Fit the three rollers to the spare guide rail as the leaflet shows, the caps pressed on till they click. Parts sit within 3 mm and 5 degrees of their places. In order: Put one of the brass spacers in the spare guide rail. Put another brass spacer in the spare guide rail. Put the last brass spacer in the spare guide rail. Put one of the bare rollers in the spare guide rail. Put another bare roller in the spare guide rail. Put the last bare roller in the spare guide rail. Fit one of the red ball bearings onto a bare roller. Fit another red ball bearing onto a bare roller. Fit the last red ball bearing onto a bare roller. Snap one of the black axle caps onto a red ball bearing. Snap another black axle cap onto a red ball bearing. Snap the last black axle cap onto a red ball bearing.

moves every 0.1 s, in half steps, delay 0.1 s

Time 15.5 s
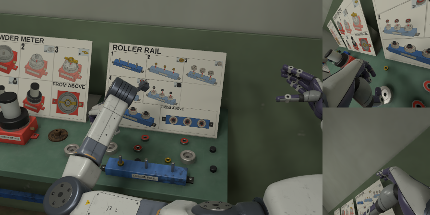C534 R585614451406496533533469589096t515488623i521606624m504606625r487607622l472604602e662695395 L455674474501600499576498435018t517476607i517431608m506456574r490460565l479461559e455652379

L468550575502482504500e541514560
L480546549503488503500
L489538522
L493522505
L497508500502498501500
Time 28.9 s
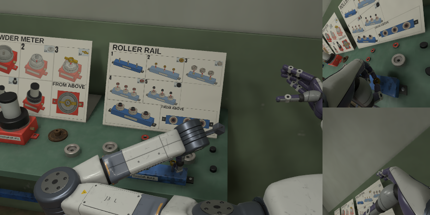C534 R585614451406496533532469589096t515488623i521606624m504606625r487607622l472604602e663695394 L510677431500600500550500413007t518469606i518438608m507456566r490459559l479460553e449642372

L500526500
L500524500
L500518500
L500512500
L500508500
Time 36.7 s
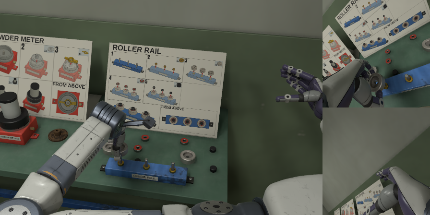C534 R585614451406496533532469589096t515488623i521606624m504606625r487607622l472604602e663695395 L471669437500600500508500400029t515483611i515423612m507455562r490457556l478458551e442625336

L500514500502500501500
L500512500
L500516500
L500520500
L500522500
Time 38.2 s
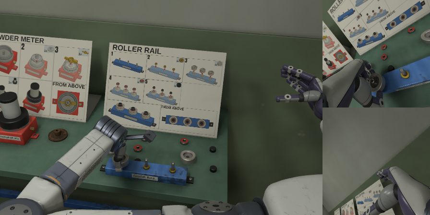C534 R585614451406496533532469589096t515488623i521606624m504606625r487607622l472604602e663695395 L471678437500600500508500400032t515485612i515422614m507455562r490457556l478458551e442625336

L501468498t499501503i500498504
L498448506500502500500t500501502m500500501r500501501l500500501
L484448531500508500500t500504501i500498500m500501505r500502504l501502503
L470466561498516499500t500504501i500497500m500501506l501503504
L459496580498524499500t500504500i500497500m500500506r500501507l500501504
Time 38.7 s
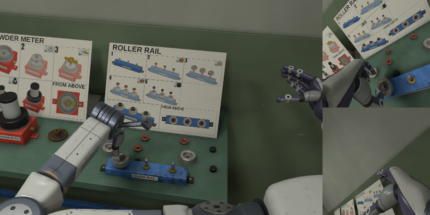C534 R585614451406496533533469589096t515488623i521606624m504606625r487607622l472604602e663695395 L468668443500600500502500400037t515488616i515418617m507456567r490459559l479460554e442628341

L457520584500526500500i500498500m500500506r500501505l500500503
L461536574502524501500t500502500m500501505r500500504l500500503e507528563
L468542559502520501500i500499500m500501504r500500502
L480538536502512501500r500500502l500500502
L491534516502506501500
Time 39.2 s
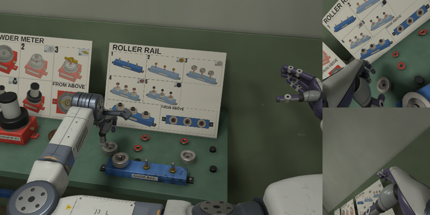C534 R585614451406496533533469589096t515488623i521606624m504606625r487607622l472604602e662695395 L460676461500600500482500402040t515491616i515416618m507456574r490460565l478460558e444635356

L497520503
L500506500500500500500l501501501
hold
L500500500
hold
L501508498
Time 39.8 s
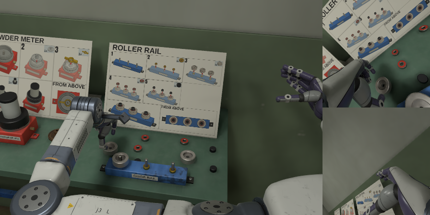C534 R585614451406496533532469589096t515488623i521606624m504606625r487607622l472604602e663695395 L459678461500600500481500402040t515491616i515416618m507456574r490460566l479461560e444636357

L501522498
L501530498
L501526498
L500520500
L500520500
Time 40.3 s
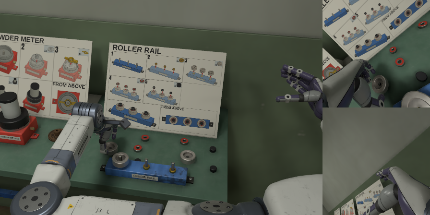C534 R585614451406496533532469589096t515488623i521606624m504606625r487607622l472604602e663695395 L459684461500600500481500402040t515491616i515416618m507456574r490460566l479461560e444637356

L500520500
L500514500
L500508500
hold
hold
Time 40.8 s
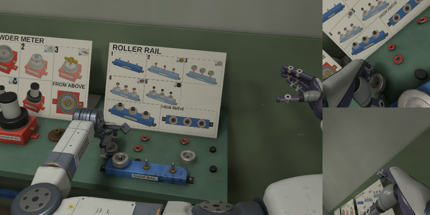C534 R585614451406496533532469589096t515488623i521606624m504606625r487607622l472604602e663695395 L460687461500600500481500402040t515491616i515416618m507456574r490460566l479461560e444637356

Lt501491491i501510490
Lt501493497i500502500
Li500504500m500500498r500500498l500500499
Lt500493500i501506499m500500497r500500497l500500497
Lt500491498i501511495m500500497l501500497
Li501508496m500500497r500500497
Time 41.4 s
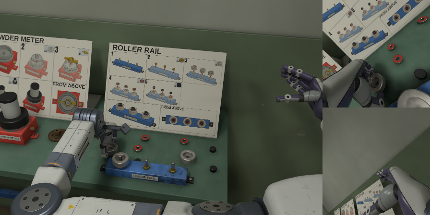C534 R585614451406496533532469589096t515488623i521606624m504606625r487607622l472604602e663695395 L460688461500600500481500402028t515483612i516424613m507456571r490460563l479461557e444638356

L500492500m500500497r500500497l501499497
L500482500m500500497
L504466498t501492498m500500497r500500497l500500498
L508450494500502500500m500500497r500500497l500500498
L523438482500504500500
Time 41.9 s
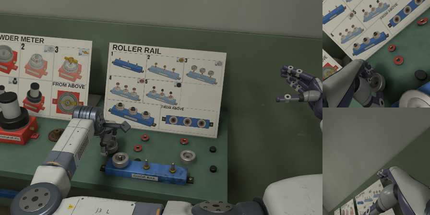C534 R585614451406496533532469589096t515488623i521606624m504606625r487607622l472604602e663695395 L460683461500600500481500402028t515483612i516424613m507456567r491460560l479460554e444636356

L545438462500508500500m500500497r499499498l500499498
L562444448500512500500
L569454440500514500500
L573462438500514500500m500499499r500499499l500499499
L574466437500514500500
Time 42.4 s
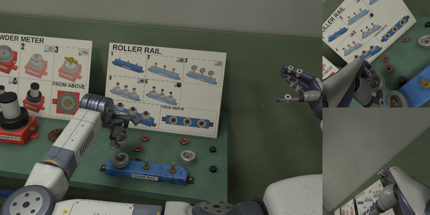C534 R585614451406496533532469589096t515488623i521606624m504606625r487607622l472604602e663695395 L474669449500600501472500404028t516483611i516424613m507456564r490459557l479459552e442631347

L572472440498514499500
L566480443498512499500r500498499
L552492457498508499500
L531506476
L513512490
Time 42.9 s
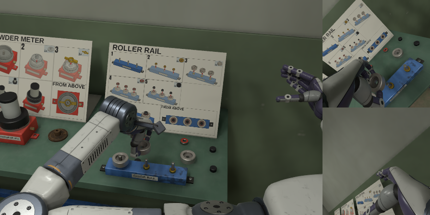C534 R585614451406496533532469589096t515488623i521606624m504606625r487607622l472604602e663695395 L490665435499600500463500407029t516483611i516424613m507455563r490457556l478459551e442627341

hold
hold
hold
L503500497500502500500
L504504493
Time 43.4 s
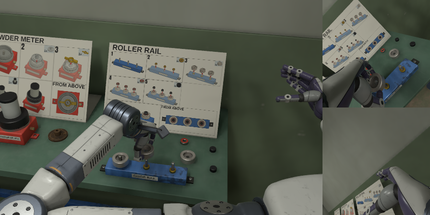C534 R585614451406496533532469589096t515488623i521606624m504606625r487607622l472604602e663695395 L491666435500600500463500407029t516483611i516424613m507455563r490457556l478459551e442627341

L504508493
L501512496
L501514498
L500514500
L500512500
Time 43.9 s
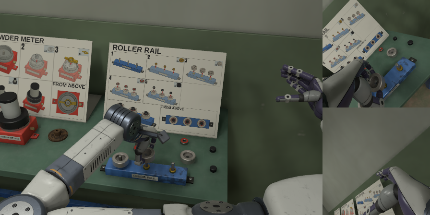C534 R585614451406496533532469589096t515488623i521606624m504606625r487607622l472604602e663695395 L491670434500600500462500407029t516483611i516424613m507455563r490457556l478459551e442627340

L500514500
L501516498
L501520498
L498524499
L498524499
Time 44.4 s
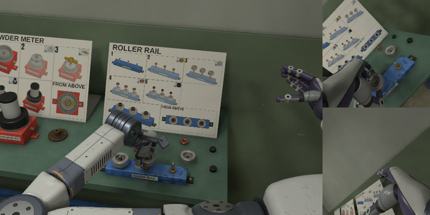C534 R585614452406496533532469589096t515488623i521606624m504606625r487607622l472604602e663695395 L491675434500600500462500407028t515482611i516423613m507455563r490457556l478459551e442627339

L500518497t501493498
L503510497
L501504498
hold
hold
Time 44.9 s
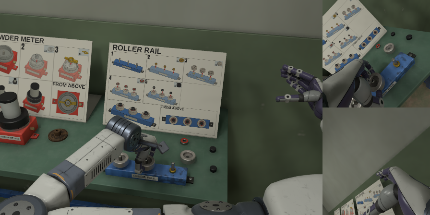C534 R585614451406496533532469589096t515488623i521606624m504606625r487607622l472604602e663695395 L491678434500600500462500407028t515482611i515422613m507455563r490457556l478459551e442627339

hold
Lt501497500i501504499
Lt500500501i500501500
L501496498t500502504i500498504
L501492498t499502504i500498505
L501470498t499501503
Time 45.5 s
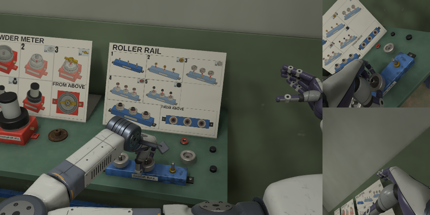C534 R585614451406496533532469589096t515488623i521606624m504606625r487607622l472604602e663695395 L492677434500600500462500407031t515483613i515420615m507455563r490457556l478459551e442627339

L503450503t500501502
L530456517500506500500
L557480535500514500500t501504502i500498500m500501505r500502504l500500503
L576502546500522500500t500505501i499497500m500502507l500501503e508540590
L581512550500526500500t500505500i500497500m500502507r500502507l501502506
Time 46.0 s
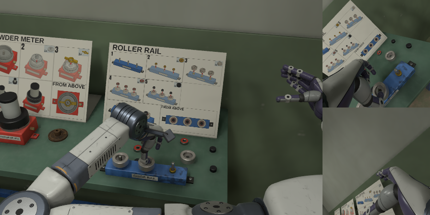C534 R585614451406496533533469589096t515488623i521606624m504606625r487607622l472604602e662695395 L500669438500600500456500410034t515486617i515419618m507456566r490458558l478459552e443633352

L582518548500528500500m500500506r500500504
L579524546500526500500i500498500r500500504l500500503
L572524542500522500500t500501500m499499503l500500502
L563524537500518500500r500500502l500500502
L540524524500512500500m500500501
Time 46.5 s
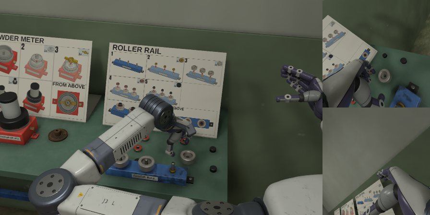C534 R585614451406496533533469589096t515488623i521606624m504606625r487607622l472604602e662695395 L521675451500600500436500423040t515491616i515415618m506457574r490459564l479461559e450642374

L521524510r500501501
L506516502r500501501
L500506500503500500500
hold
hold
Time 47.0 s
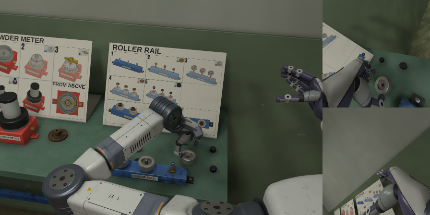C534 R585614451406496533532469589096t515488623i521606624m504606625r487607622l472604602e663695395 L524679453500600500434500425040t515491616i515415618m506457574r490460566l479461559e452644377

L501514498
L503528497
L501528498
L500522500
L500520500
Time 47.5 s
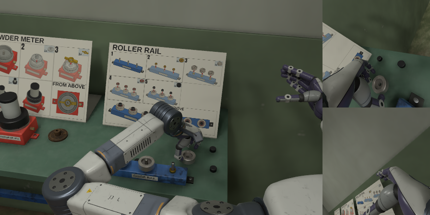C534 R585614451406496533532469589096t515488623i521606624m504606625r487607622l472604602e663695395 L524684452500600500434500425040t515491616i515415618m506457574r490460566l479461559e452646376

L500520500
L500516500
L500510500
L502504501
hold
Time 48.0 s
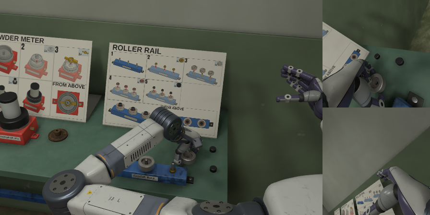C534 R585614451406496533532469589096t515488623i521606624m504606625r487607622l472604602e663695395 L524687452500600500434500425040t515491616i515415618m506457574r490460566l479461559e452647375

L500500500
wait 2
Lt501492491i501510490
Lt500494497i500502500
Lt500495500i500504500m500500498r500500498l500500499
Lt500493499i501507498m500500497r500500497l500500497
Lt500490497i501512494m500500497r500500497l501500497
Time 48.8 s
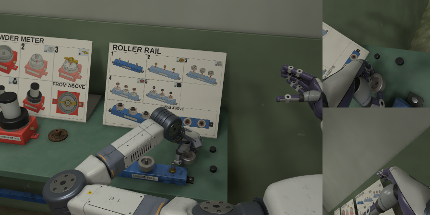C534 R585614451406496533532469589096t515488623i521606624m504606625r487607622l472604602e663695395 L524687452500600500434500425030t516484613i516423615m506457573r490460564l478460558e452647375

Lm500500497r500500497
L500494500i501507498m500500497r500500497l501499498
L500484500m500500497r500500497l500500498
L500468500t501492498m500500497r500500497l500500498
L500454497i501507498m500500497r500500497l500500498
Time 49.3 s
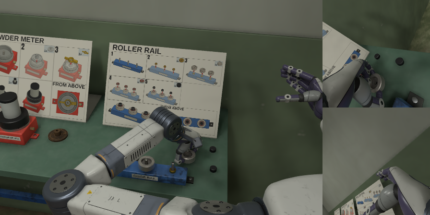C534 R585614451406496533532469589096t515488623i521606624m504606625r487607622l472604602e663695395 L524685453500600500434500425028t515483611i516424612m506457568r490460560l479460555e452646376

L490442484
L477432465m500500497r500499498l500499498
L467432446
L459440434
L457454433m500499498r499499499l500499499
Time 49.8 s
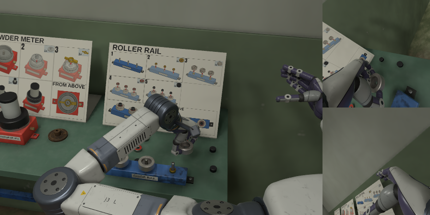C534 R585614451406496533532469589096t515488623i521606624m504606625r487607622l472604602e663695395 L518669442500600501434501425028t516483611i516424612m506456564r491459557l478459552e446639366

L461466438
L469484453
L482504472497502500500m500499500r500498499
L492510488
hold
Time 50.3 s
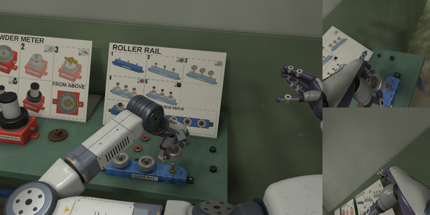C534 R585614451406496533532469589096t515488623i521606624m504606625r487607622l472604602e663695395 L511666432500600500433500425029t516483611i516424612m506455563r490457556l478458551e443633353

L500500500
hold
hold
L503502497
L502504494
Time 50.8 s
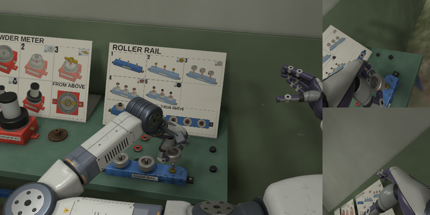C534 R585614451406496533532469589096t515488623i521606624m504606625r487607622l472604602e663695395 L511666432500600500433500425029t516483611i516424612m506455563r490457556l478458551e443633352

L502510494
L501514496
L501516498
L500516500
L500514500
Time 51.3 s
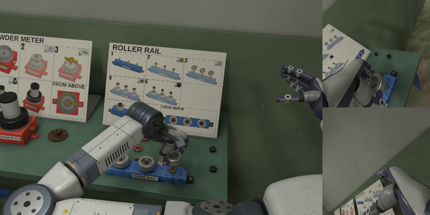C534 R585614451406496533532469589096t515488623i521606624m504606625r487607622l472604602e663695395 L512669431500600500433500425029t516483611i516424612m506455563r490457556l478458551e443633351

L500514500
L500516500
L500520500
L500522497
L500522497
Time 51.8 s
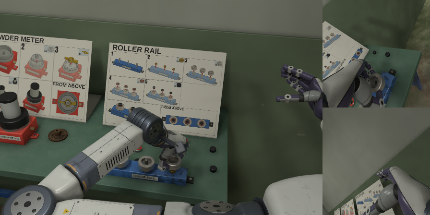C534 R585614451406496533532469589096t515488623i521606624m504606625r487607622l472604602e663695395 L512675431500600500433500425029t515483611i516423612m506455563r490457556l478458551e443634351

L500516500
L500510500
L501504498
hold
hold
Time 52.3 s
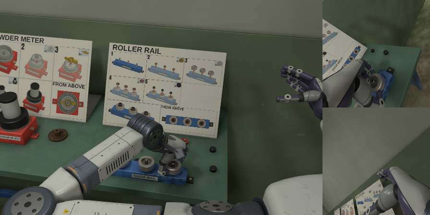C534 R585614451406496533532469589096t515488623i521606624m504606625r487607622l472604602e663695395 L512678431500600500433500425029t515482611i516423612m506455563r490457556l478458551e443634350

hold
L500500500t500496499i500504499
L500498500t501500500i500501500
Lt500502504i500498504
L500490500t499502505i500498506
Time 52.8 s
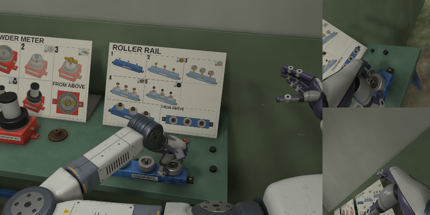C534 R585614451406496533532469589096t515488623i521606624m504606625r487607622l472604602e663695395 L512677431500600500433500425032t516484613i515421615m506455563r490457556l478458551e443634350

L500464500
L496440505t500501502i500500501
L471448531500504500500t500503501i500498499m500501505r500501502l500500502
L446474561500508500500t500504500i500496499m500501506r500502506l500501504
L430498580500510500500t500504500i500496500m500500506r500501505l501503504e506510536
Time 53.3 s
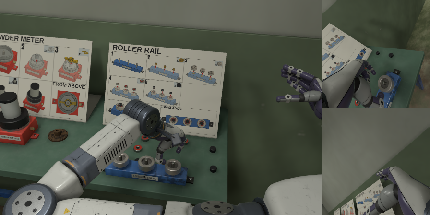C534 R585614451406496533533469589096t515488623i521606624m504606625r487607622l472604602e663695395 L504667439500600500431500428036t515488616i515418617m506456568r490459560l478459554e443634354

L426514581500512500500t500503500i500497500m500500506r500501503l501502505
L426522581500514500500t500502500m500501505r500502504l500500503
L430530580500514500500m500501504l500500503
L437536572500510500500r500501503
L446540561502508501500
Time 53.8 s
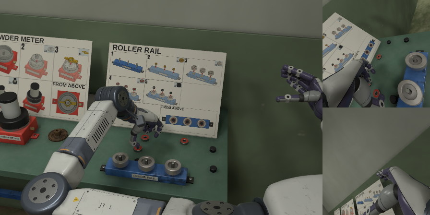C534 R585614451406496533533469589096t515488623i521606624m504606625r487607622l472604602e662695395 L487673458501600500423500436040t515491616i515416617m506457574r490461564l478461558e447640367

L464540540502506501500r500499501l501500501
L483534520r500499501
L495518506
L500506500
hold
